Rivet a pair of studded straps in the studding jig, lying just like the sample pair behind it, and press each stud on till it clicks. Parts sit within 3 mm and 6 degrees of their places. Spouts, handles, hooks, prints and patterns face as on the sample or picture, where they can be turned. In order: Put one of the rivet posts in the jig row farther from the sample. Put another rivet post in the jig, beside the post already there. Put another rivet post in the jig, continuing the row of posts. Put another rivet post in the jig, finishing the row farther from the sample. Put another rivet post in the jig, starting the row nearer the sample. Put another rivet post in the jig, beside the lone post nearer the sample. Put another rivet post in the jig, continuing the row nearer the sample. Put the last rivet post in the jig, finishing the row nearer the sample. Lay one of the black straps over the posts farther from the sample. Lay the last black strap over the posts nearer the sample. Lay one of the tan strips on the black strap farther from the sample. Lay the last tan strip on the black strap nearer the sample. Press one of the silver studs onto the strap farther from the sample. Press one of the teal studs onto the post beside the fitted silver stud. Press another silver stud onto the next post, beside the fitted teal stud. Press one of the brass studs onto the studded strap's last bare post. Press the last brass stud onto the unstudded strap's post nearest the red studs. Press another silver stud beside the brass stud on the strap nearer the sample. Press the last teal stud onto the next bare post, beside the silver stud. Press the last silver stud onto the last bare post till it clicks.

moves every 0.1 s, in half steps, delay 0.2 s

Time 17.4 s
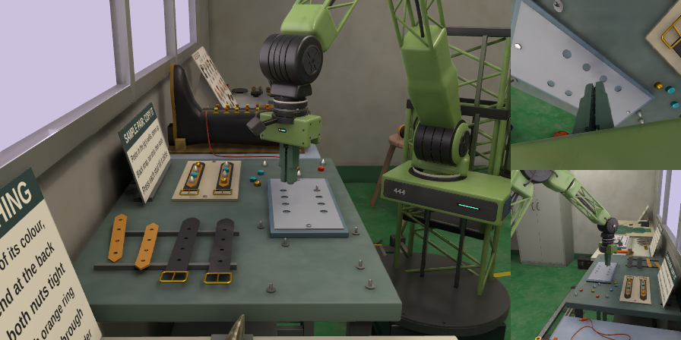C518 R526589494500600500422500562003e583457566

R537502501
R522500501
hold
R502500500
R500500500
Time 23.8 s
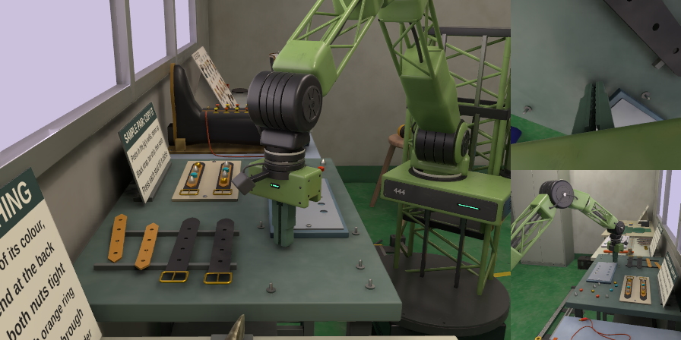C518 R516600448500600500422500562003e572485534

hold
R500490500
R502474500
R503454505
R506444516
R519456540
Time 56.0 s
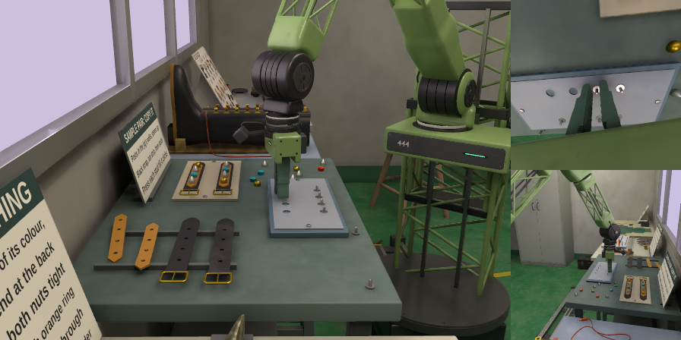C518 R516595496500600500482500598014e563441549

R515470454
R523488432
R529500410
R530500404
R533500399
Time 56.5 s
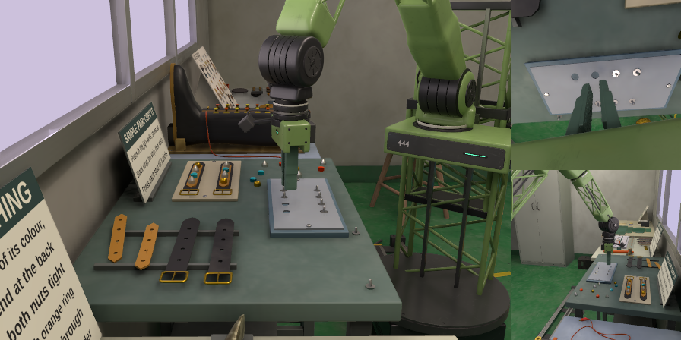C518 R521589482500600500482500598014e569441544

R533500399
R533502399
R533502399
R533500399
R533500401
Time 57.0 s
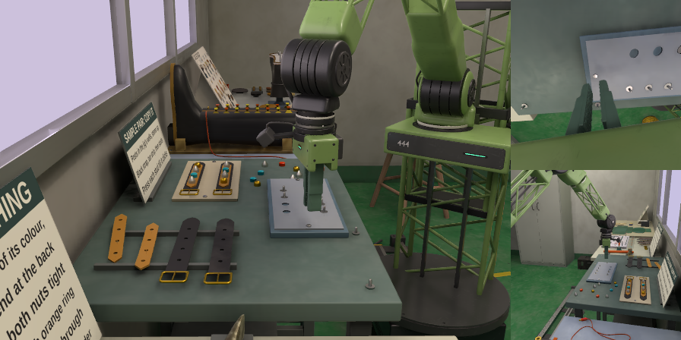C518 R531589453500600501482499598014e575450529

R533500401
R533502399
R530502404
R528504412
R524506430
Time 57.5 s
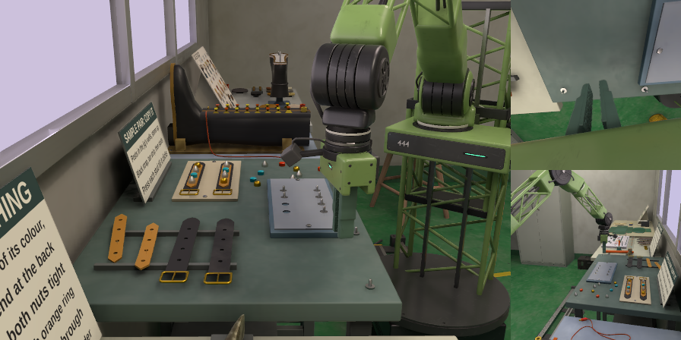C518 R540589426500600501482499598014e581462515

R520508445
R511508464
R506506477
hold
hold
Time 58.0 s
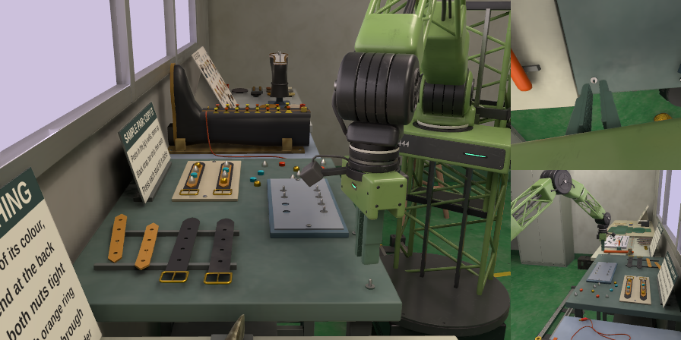C518 R543591416500600501482499598014e584471507

R500500500
hold
hold
hold
R500508500
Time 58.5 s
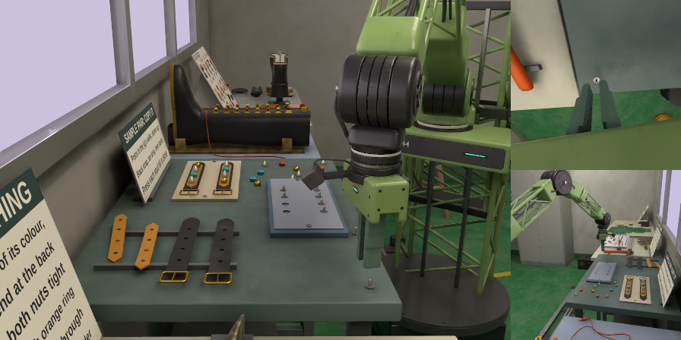C518 R543591415500600500482500598014e584471507

R502520500
R502532500
R502538499
R500534500
R500522500
R500510500
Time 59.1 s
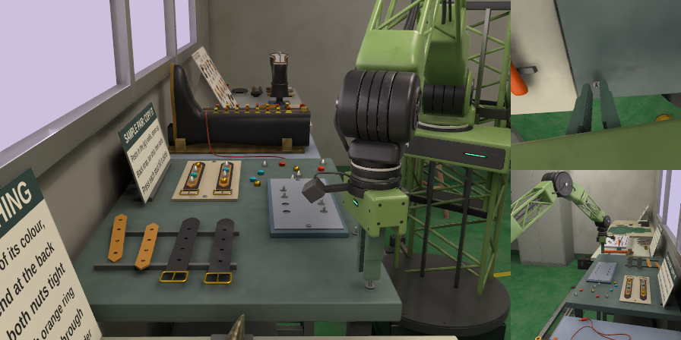C518 R544599415500600500482500598014e583475505

R500506500
hold
hold
R500498500500500500486
hold
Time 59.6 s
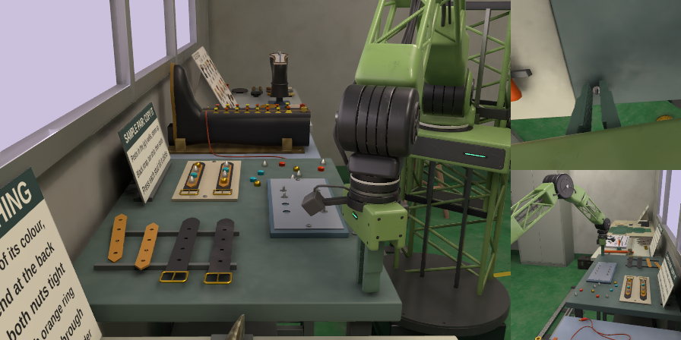C518 R544601415500600500482500598014e583476505

hold
hold
hold
hold
hold
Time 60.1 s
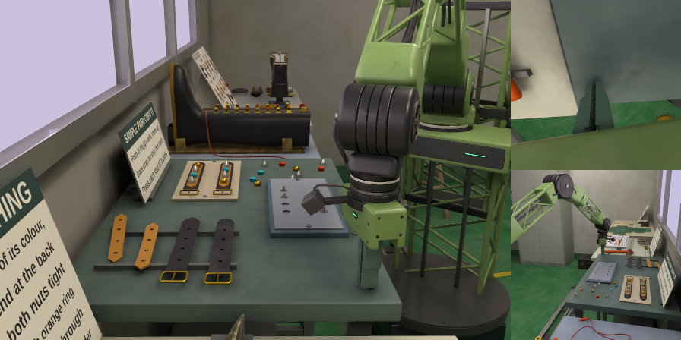C518 R544600415500600500482500598003e583476505

hold
R500488500
R500474500
R499454506
R494446517
R484454541
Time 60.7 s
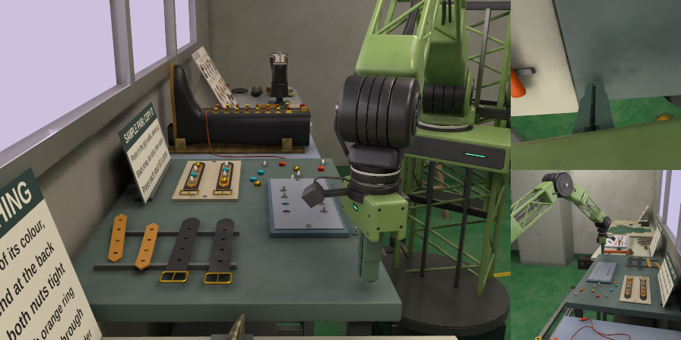C518 R544595415500600500482500598003e584473506

R473472566
R464490586
R461496598
R460500603
R460502603
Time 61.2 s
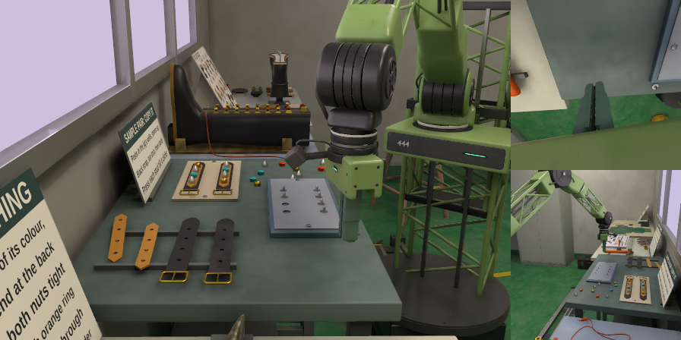C518 R535589436500600500482500598003e580459518

R460500603
R460500603
R458500603
R458500601
R461500598
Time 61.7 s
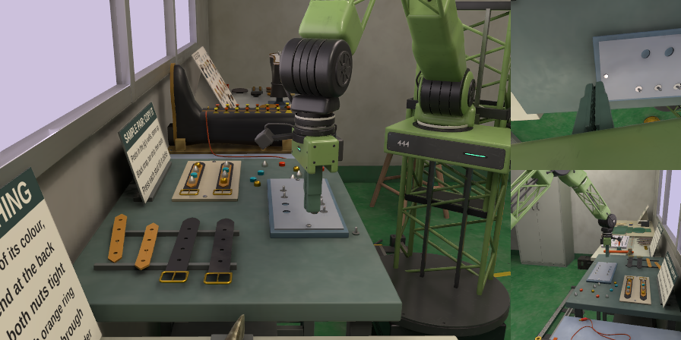C518 R525589461500600500482500598003e572448533

R465500590
R469500575
R477502560
R484500541
R492500525
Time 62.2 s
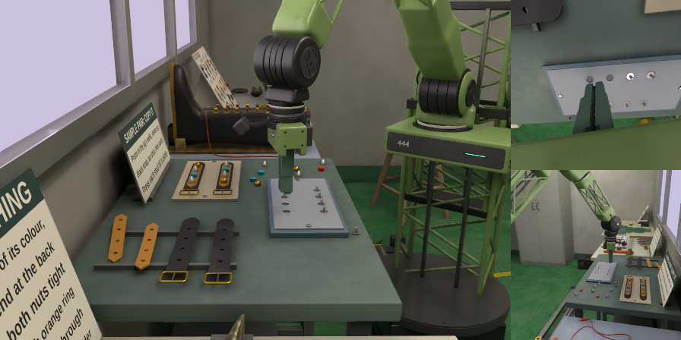C518 R516589484500600500482500598003e566442545

R495500511
hold
hold
hold
hold
hold
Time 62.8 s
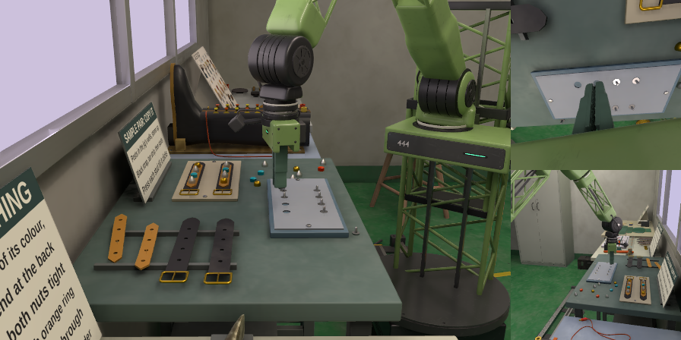C518 R515589486500600500482500598003e565441547

hold
R504510499
R510522500
R510534500
R506534501
R504528501
R502518500
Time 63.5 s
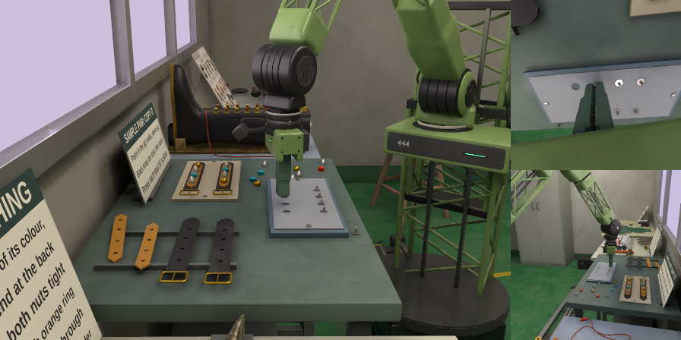C518 R517596487500600500482500598003e564444544

R500508500
hold
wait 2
R500500500500500500510
R500500500500500500508
hold
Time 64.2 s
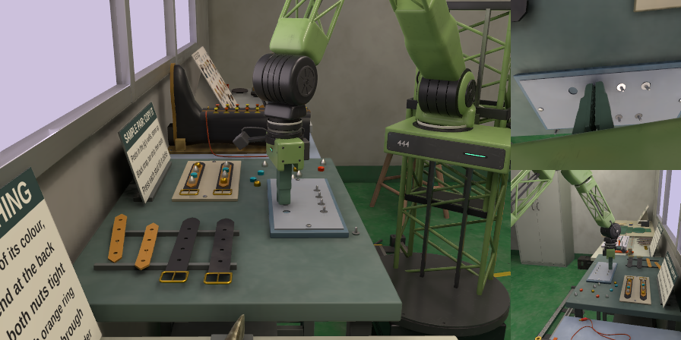C518 R517597486500600500482500598004e564445543

hold
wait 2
R500490500
R500476500
R508464494
R518460484500502500500
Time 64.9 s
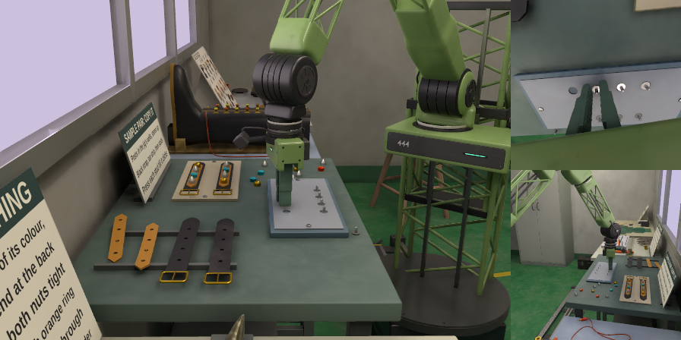C518 R517596486500600500482500598014e564444544

R537472468500506500500
R555488452500510500500
R571500439500512500500
R578500435500512500500
R578500435500512500500
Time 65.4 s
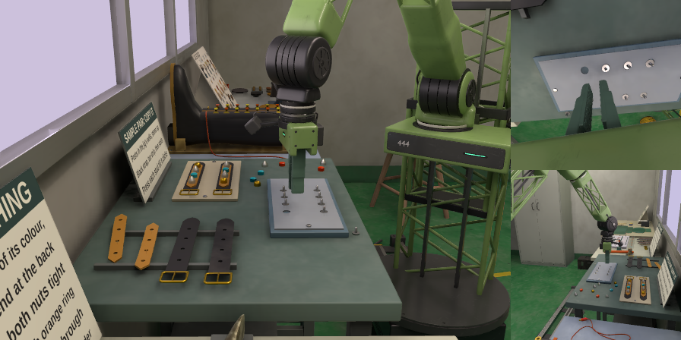C518 R528589477500600500488500599014e573441541

R571504439500512500500
R560506451500510500500
R547508462500508500500
R529508474
R516506485498502500500
